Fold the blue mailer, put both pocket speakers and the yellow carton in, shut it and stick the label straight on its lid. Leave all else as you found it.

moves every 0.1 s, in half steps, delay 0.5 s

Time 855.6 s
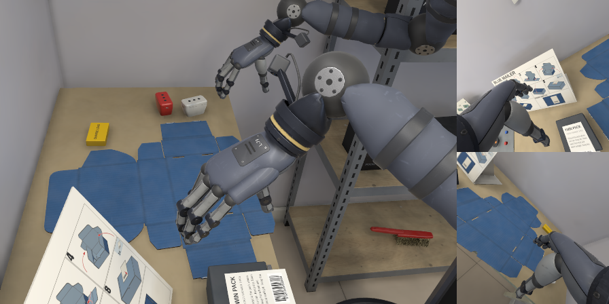C538 R521636481500600500405500467096t515488623i521606624m504606625r487607622l472604602e621590481 L508605347500600500594500533096t515512623i521394624m504394625r487393622l472396602e593575306

hold
R502492472
R503482429500498500500
R505474401
R505470392500498500500
R505470392
R505472395500498500500e493524452
R505474395
R506472394500498500500
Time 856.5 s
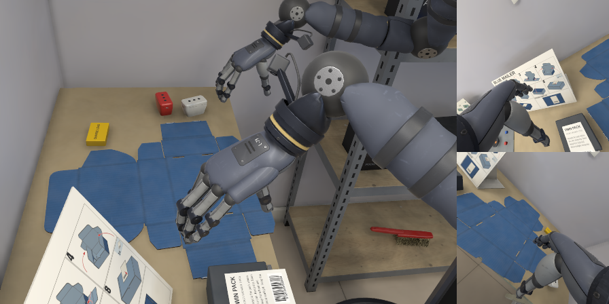C538 R521633471500600500406500467096t515488623i521606624m504606625r487607622l472604602e622591479 L508605347500600500594500533096t515512623i521394624m504394625r487393622l472396602e593575306

R505472392
R503472394500496500500
R505472395e466510471
R505472395e462506479
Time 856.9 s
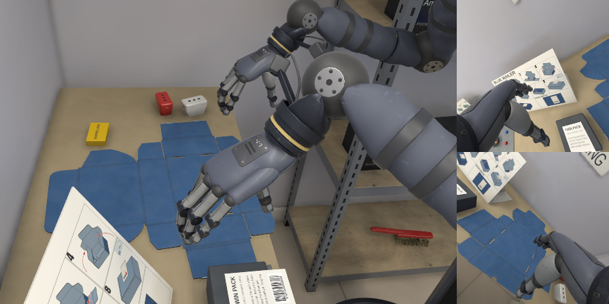C538 R523627448500600500406500466096t515488623i521606624m504606625r487607622l472604602e621595470 L508605347500600500594500533096t515512623i521394624m504394625r487393622l472396602e593575306

R505474395499498499500e455504480
R505472395e451506471
R504480422e461504477
R502490463499498501500
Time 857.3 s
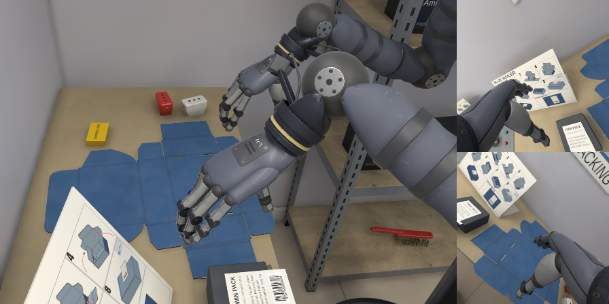C538 R524621425500600501407500464096t515488623i521606624m504606625r487607622l472604602e617600459 L508605347500600500594500533096t515512623i521394624m504394625r487393622l472396602e593575306

hold
hold
hold
hold
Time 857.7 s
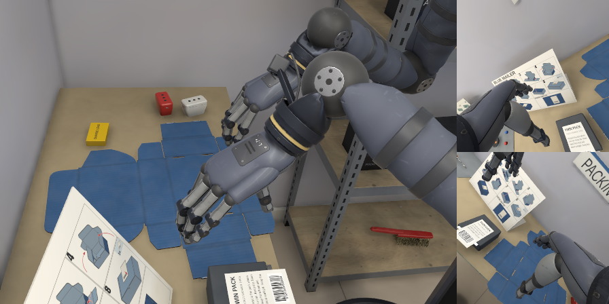C538 R525615403500600500407500463096t515488623i521606624m504606625r487607622l472604602e608601454 L508605347500600500594500533096t515512623i521394624m504394625r487393622l472396602e593575306

B500500499
B500500493
B500500481
B500500467
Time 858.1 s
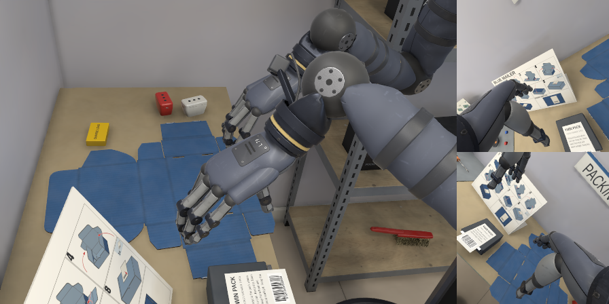C538 R525615401500600500407500462096t515488623i521606624m504606625r487607622l472604602e605601453 L508605347500600500594500533096t515512623i521394624m504394625r487393622l472396602e593575306

R500500506 L500498506 B500500455
B500500445
L499500504 B500500436
R501500501 B500500430
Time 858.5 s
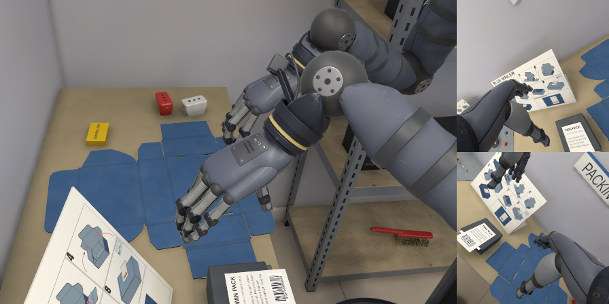C538 R525615402500600500407500463096t515488623i521606624m504606625r487607622l472604602e606601453 L507605349500600500595500532096t515512623i521394624m504394625r487393622l472396602e593575306

R501500501500502500500 L501500501 B500500426
B500500423
B500500423
B500500425
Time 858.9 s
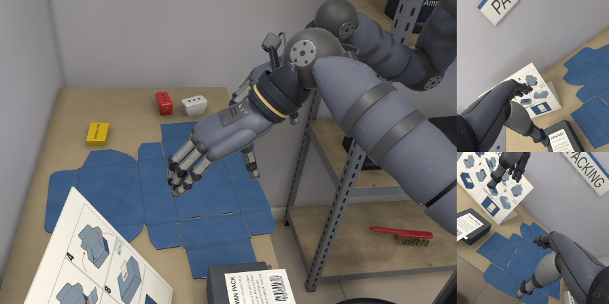C538 R528615420500600500403500477096t515488623i521606624m504606625r487607622l472604602e614601458 L503605370500600500598500518096t515512623i521394624m504394625r487393622l472396602e583575314

B500500430
B500500437
B500500446
R500498497 B500500456
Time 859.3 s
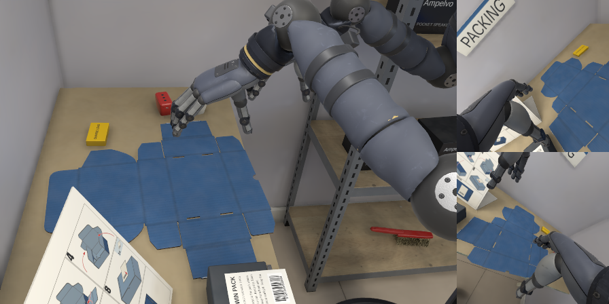C538 R538615446500600500400500500096t515488623i521606624m504606625r487607622l472604602e630601463 L502605403500600500600500495096t515512623i521394624m504394625r487393622l472396602e568575330

B500500467
L498500496 B500500480
R498500496 B501500493
R498500496500498500500 L498500496 B509500500
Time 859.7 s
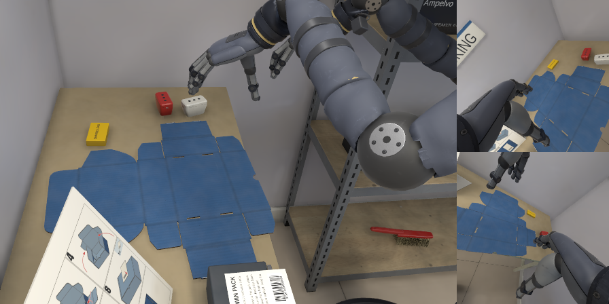C538 R552615468500600500402500520096t515488623i521606624m504606625r487607622l472604602e646601466 L508605432500600500597500475096t515512623i521394624m504394625r487393622l472396602e557575348

R497500497 B523500501
B538500501
R487506505500500497500 B550500501
B557500501
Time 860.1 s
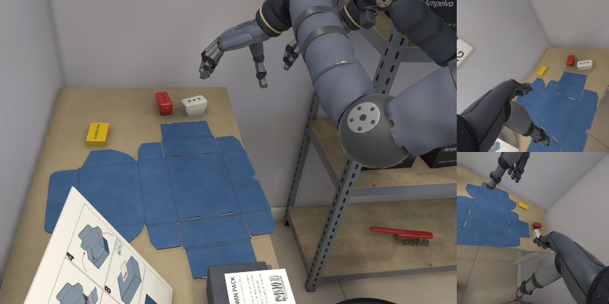C538 R559615475500600500404500529096t515488623i521606624m504606625r487607622l472604602e654601465 L512605444500600500594500467096t515512623i521394624m504394625r487393622l472396602e553575358

B558500500
B554500500
L507494496 B546500500
B535500500
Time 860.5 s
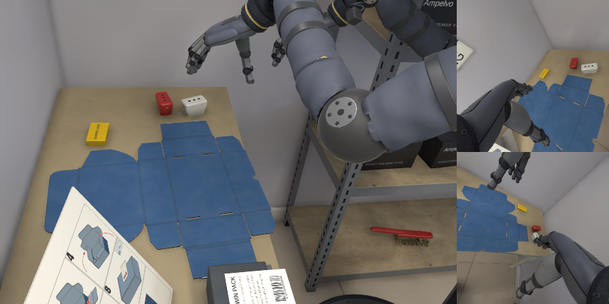C538 R549614478499600500404499528096t515488623i521606624m504606625r487607622l472604602e646601468 L502604446499600500594501467096t515512623i521394624m504394625r487393622l472396602e545575360

B520500500
B506500504
B500500515
B499500531
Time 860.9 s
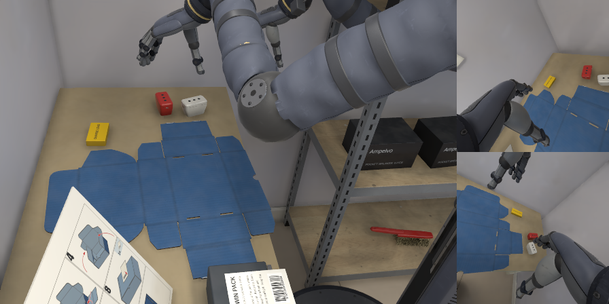C538 R524615487501600500404500528096t515488623i521606624m504606625r487607622l472604602e622601476 L477606455500600500595500467096t515512623i521394624m504394625r487393622l472396602e522575368

R501498496 L503498494 B500500547
B500500559
R491502497 L490504496 B500500566
B500500568
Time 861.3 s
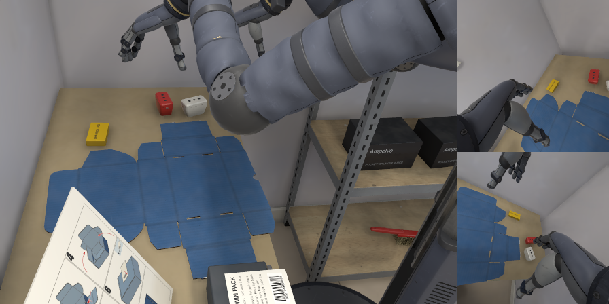C538 R516615488501600500404501527096t515488623i521606624m504606625r487607622l472604602e613601480 L470606456501600500595499468096t515512623i521394624m504394625r487393622l472396602e513575371

B500500565
B500500557
B500500545
B500500530
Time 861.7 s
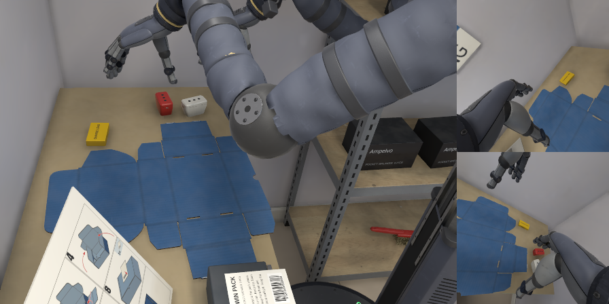C538 R506615474500600500401500512096t515488623i521606624m504606625r487607622l472604602e603601480 L465605435500600500598500482096t515512623i521394624m504394625r487393622l472396602e518575359

L499502504 B500500514
R500502506 L500500506
hold
hold
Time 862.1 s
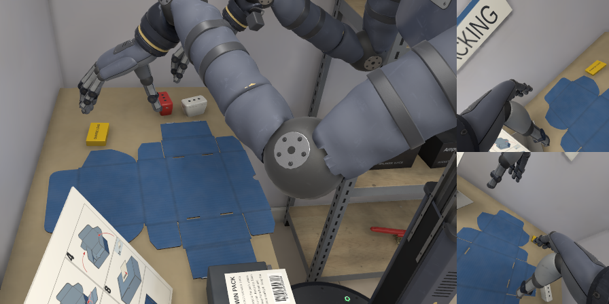C538 R495615453500600501400500494096t515488623i521606624m504606625r487607622l472604602e589601477 L461605408500600500600500501096t515512623i521394624m504394625r487393622l472396602e528575343

hold
hold
hold
R500506500 L500506500
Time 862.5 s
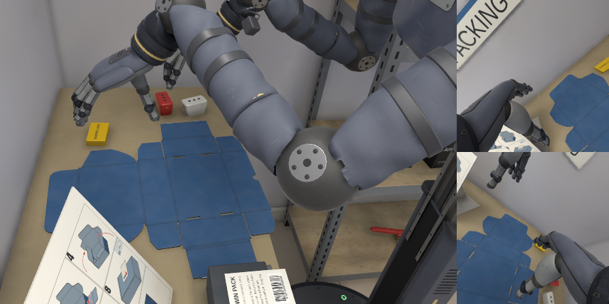C538 R492615449500600500401500490096t515488623i521606624m504606625r487607622l472604602e584601476 L461605402500600500600500505096t515512623i521394624m504394625r487393622l472396602e531575338

R501516501e500518500 L501516501e500518500
R501530501e497534500 L501530501e500532500
R500540500e499542499 L500542500e500542500
R499550499e503542500 L499550499e503544500
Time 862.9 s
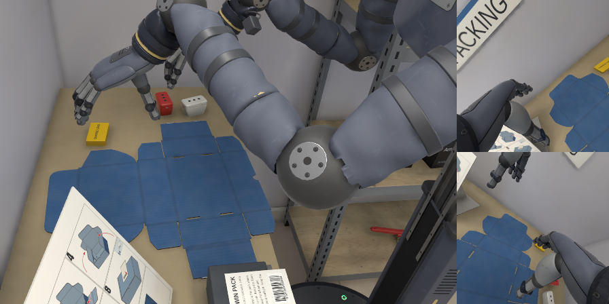C538 R493615450500600500400500490096t515488623i521606624m504606625r487607622l472604602e585601476 L461605403500600500600500505096t515512623i521394624m504394625r487393622l472396602e531575339

R499554499e506542500 L500554500e503546500
R500546500e503542500 L500546500e503544500
R501540501e500542500 L501540499e500542500
R501540501e500542500 L501540499e500542500
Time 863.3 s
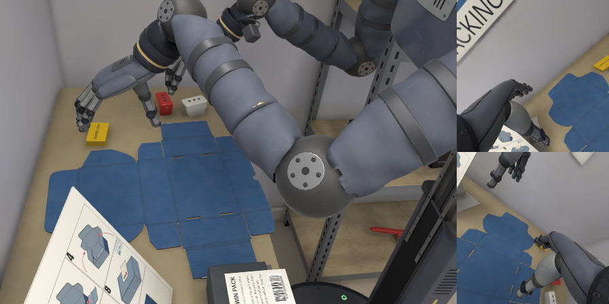C538 R493620450500600500400500490096t515488623i521606624m504606625r487607622l472604602e585604476 L461610403500600500600500505096t515512623i521394624m504394625r487393622l472396602e531579339

R500542500e500542500 L500542500e500542500
R500540497e500542500 L500542500e500542500
R501540499e499542501 L500540500e500540500
R500540500e500542500 L500540500e500542500
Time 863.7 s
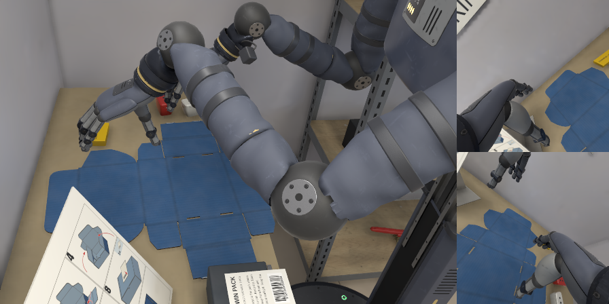C538 R493630450500600500400500490096t515488623i521606624m504606625r487607622l472604602e586613476 L461621403500600500600500504096t515512623i521394624m504394625r487393622l472396602e532588339

R500542500e500542500 L500540500e500542500
R500542500e500542500 L500542500e500542500
R500540500e499542501 L500540500e499540499
R500534500e497542500 L500536500e499540499
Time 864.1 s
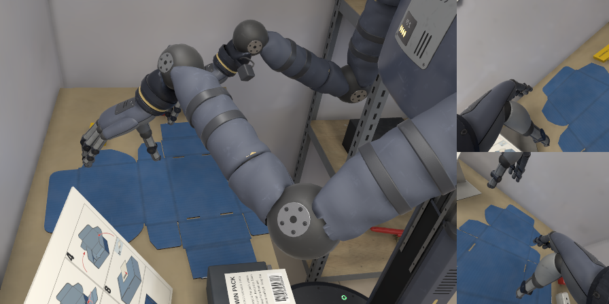C538 R493639450500600500400500490096t515488623i521606624m504606625r487607622l472604602e586623476 L461630403500600500600500505096t515512623i521394624m504394625r487393622l472396602e532598339

R500526500e493540499 L501526499e497536500
R500514500e494524500 L500514500e497522500
hold
hold
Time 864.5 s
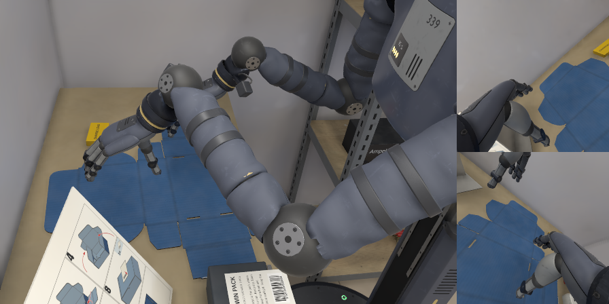C538 R493649450500600500400500490096t515488623i521606624m504606625r487607622l472604602e586632476 L461639403500600500600500505096t515512623i521394624m504394625r487393622l472396602e532607339

L503500500
hold
hold
Lt507496501i500497499m500499500
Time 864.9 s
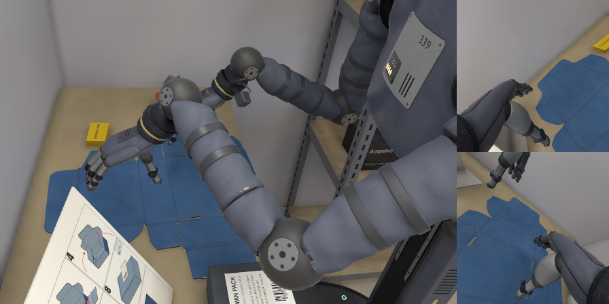C538 R493653450500600500400500490096t515488623i521606624m504606625r487607622l472604602e585639476 L461643403500600500600500505096t515512623i521394624m504394625r487393622l472396602e531614339

Lt537474501i501491496m500491499r500496499
L500500500t558443487i503475486m500478495r499487495l497496497
Lt552417467i505469479m500461482r496472485l494491493
Lt513410453i505469475m500464479r495469480l490484486
Lt487436462m501480487l491484485
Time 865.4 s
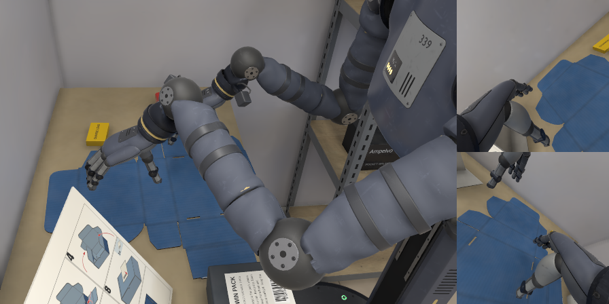C538 R493653450500600500400500490096t515488623i521606624m504606625r487607622l472604602e585639476 L461643403500600500600500505096t515512623i521394624m504394625r487393622l472396602e531614339

Lt479467481i501497496m501493493r499491492l494492492
Li500501501m500501501l497497497
Lt494501505i501510510m500524515r501513510l499501500
Lt491510513i502518514m500581514r503556520l502525513
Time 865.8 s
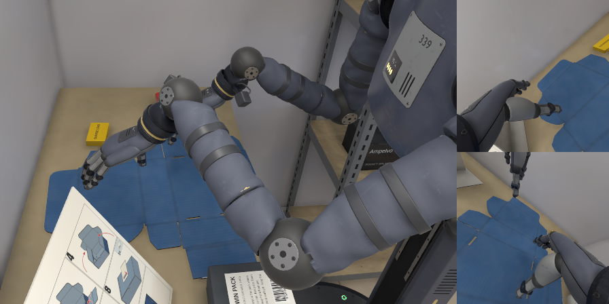C538 R493653450500600500400500490096t515488623i521606624m504606625r487607622l472604602e585639476 L461643403500600500600500505076t573463613i524373613m504371620r486380616l470394601e531614339

Lt484517516i503524516m501605474r506596494l511567505
Lt478518512i502518511m501581446r506589454l516578472
Lt481513506r505549439l513554453
Li500502500l507517459
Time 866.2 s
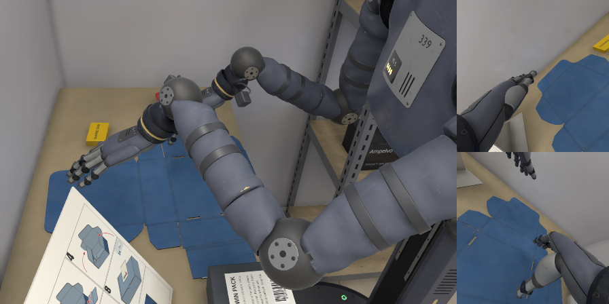C538 R493653450500600500400500490096t515488623i521606624m504606625r487607622l472604602e585639476 L461643403500600500600500505029t561399576i526360602m505351606r483358601l462383592e531614339

Lt496503500i500499499m500500493l503500484
Lt500502501i500500499m500500494r500500496l501500494
Lt500502500i501497498l500499496
Ri501500500r500489501l500498501 Li501497498m500500497
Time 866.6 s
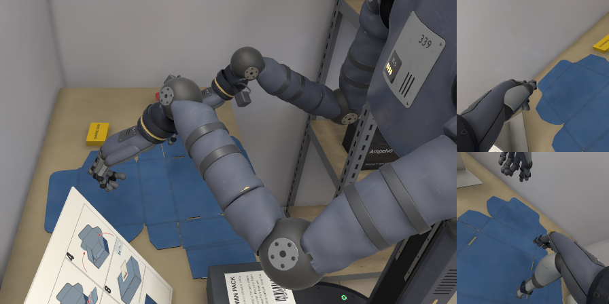C538 R493653450500600500400500490096t515488623i521606624m504606625r487607622l472604602e585639476 L461643403500600500600500505000t544414592i529387621m505456591r489452601l471446598e531614339

Ri502500500m501500500r500458494l502476507 Ll500499499
Rm502500500r502436467l506446496
Ri502500500m502500500r503447447l507438468 Li500496498
Rr502475452l504460454
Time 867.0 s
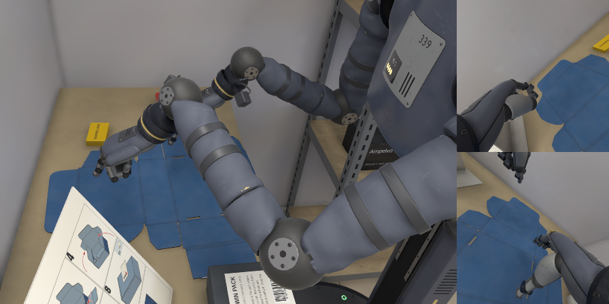C538 R493653450500600500400500490096t515488623i521606624m504606625r487607622l472604602e585639476 L461643403500600500600500505000t533421594i528393624m505460567r491462559l478463558e531614339

Rl502487464
hold
Rr500500498
Rl501500498
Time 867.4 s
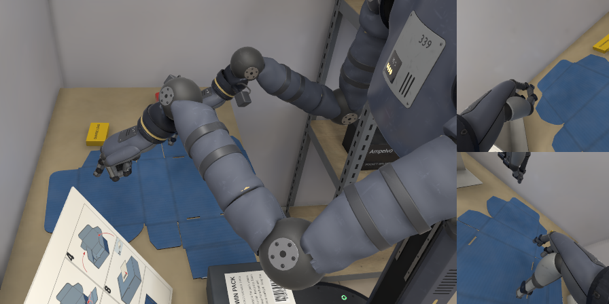C538 R493653450500600500400500490096t515488623i523605624m505606625r488565615l474579609e585639476 L461643403500600500600500505000t533422594i529394624m505460564r490463559l478462555e531614339

R497500497501496501500
R494500492500488503500l500500498e494496519
R491502489502480504500l500500498e490490534
R490504488502474504500e486486547
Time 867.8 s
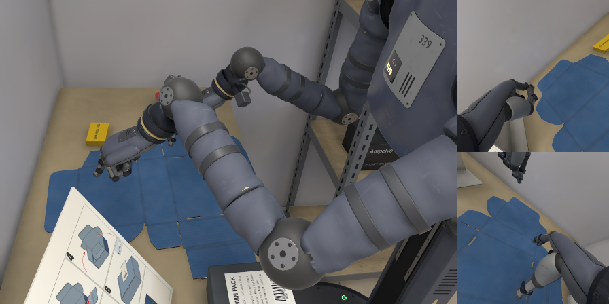C538 R493653450500600500400500490096t515488623i524605624m506606625r490540567l478539564e585639476 L461643403500600500600500505000t533422594i528394624m505460564r490463559l478462555e531614339

R491506486502470504500l500500498e482480557
R493510488502466504500e481474567
R495514487502462504500e479466576
R500518494500460503500e477458583
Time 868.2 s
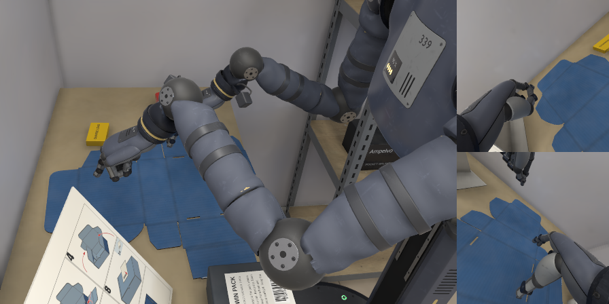C538 R492653449499600501401499484096t515488623i524605624m506606625r490540567l479539562e584639478 L461643403500600500600500505000t533422594i528394624m505460564r490463559l478462555e531614339

R506520505499462499500e479448587
R511522518497466497500e480438588
R512522531497470494500e482428590
R514522546496476493500e483420585
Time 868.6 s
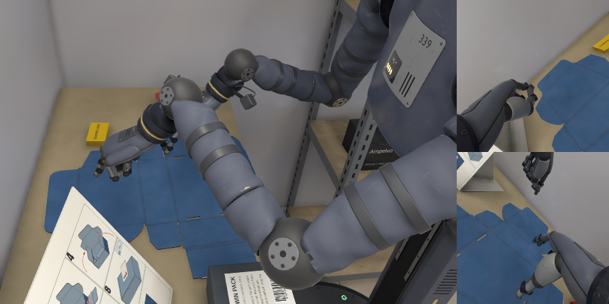C538 R490655446495600502408496461096t515488623i524605624m506606625r490540567l478539560e580635490 L461643403500600500600500505000t533422594i528394624m505460564r490463559l478462555e531614339

R513518562497482492500e487412581
R510512575497490492500e491406574
R507504586497498494500e497404565
R505498595497504494500e503404558
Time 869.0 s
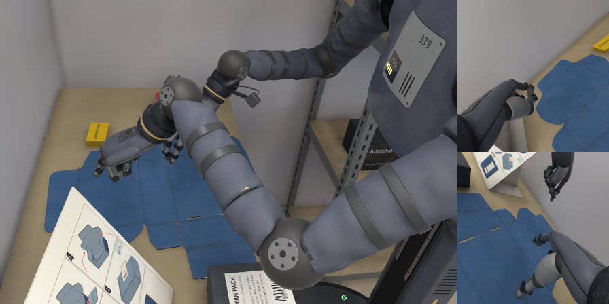C538 R491660448496600500422497438096t515488623i524605624m506606625r490540567l478539559e575624508 L461643403500600500600500505000t533422594i528394624m505460564r490463559l478462555e531614339

R501492599498508496500e506408546
R496486601501514499500e508412538
R496482598501516501500e511418529
R496480592501516501500e514426524
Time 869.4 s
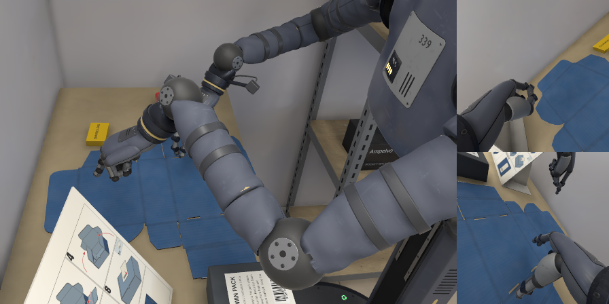C538 R494663462501600498429500430096t515488623i524605624m506606625r490540567l478539559e572606525 L461643403500600500600500505000t533422594i528394624m505460564r490463559l478462555e531614339

R496478584503516503500e512438517
R497480568503516503500e512454511
R498484552503512503500e507464507
R498490534503508503500
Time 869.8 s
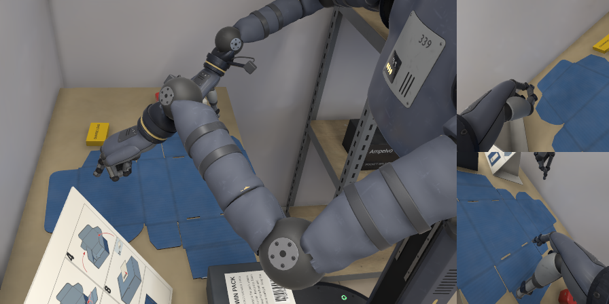C538 R494661483503600498424501435096t515488623i524605624m506606625r490540567l478539559e574585536 L461643403500600500600500505000t533422594i528394624m505460564r490463559l478462555e531614339

R498494517
hold
hold
hold
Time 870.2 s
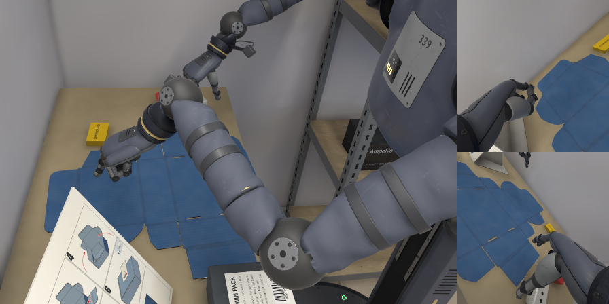C538 R493657500501600499417500445096t515488623i524605624m506606625r490540567l478539559e576572540 L461643403500600500600500505000t533422594i528394624m505460564r490463559l478462555e531614339

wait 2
R500498497
hold
R501500499
hold
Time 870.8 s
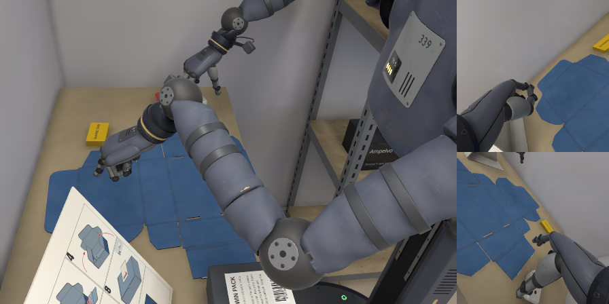C538 R492656503500600500415500447096t515488623i524605624m506606625r490540567l478539559e577569540 L461643403500600500600500505000t533422594i528394624m505460564r490463559l478462555e531614339

hold
R500516500 L502502480496512502500
R500534500 L504504463492524503500
R501542499 L501510458490528502500
R500540500 L497514462490528502500
R500542500 L493518466489528503500
R500542500 L490520469489528503500
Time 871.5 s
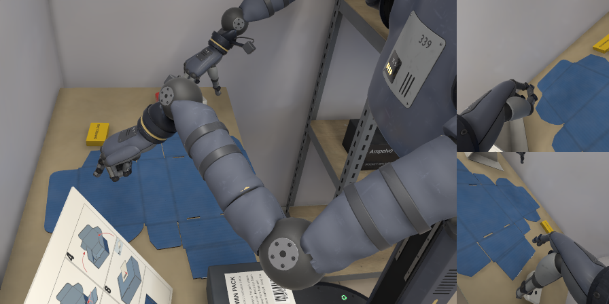C538 R493656503500600500415500447096t515488623i524605624m506606625r490540567l478539559e577569540 L461643403500600500600500505000t533422594i528394624m505460564r490463559l478462555e531614339

R501542501 L486524471490528502500
R500538500 L482526472492528503500
R500524500 L481530477492530503500
L479532478489530503500
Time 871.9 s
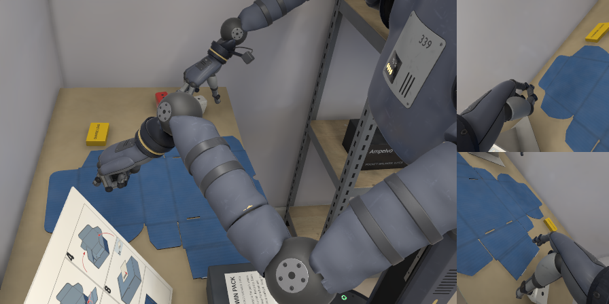C538 R492663503500600500415500447096t515488623i524605624m506606625r490540567l478539559e576574539 L461645394498600493599501486000t533422594i528394624m505460564r490463559l478462555e533613329

L475534480489528503500
L475536482492526503500
L471546490493516504500
L467560497495506506500
